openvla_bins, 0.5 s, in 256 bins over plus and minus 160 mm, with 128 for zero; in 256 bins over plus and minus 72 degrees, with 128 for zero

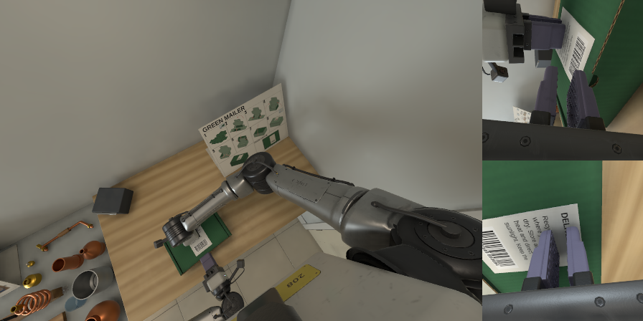R -203 285 728, -1 35 94, -60 -75 27, 12. L -130 373 674, -58 -63 52, 15 54 83, 14. Base. Head -31 69. Camera 1655, 0 -36 -93

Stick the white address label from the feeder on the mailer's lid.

146 148 117 128 128 128 34 118 184 73 128 128 128 39 128 128 128 128 128
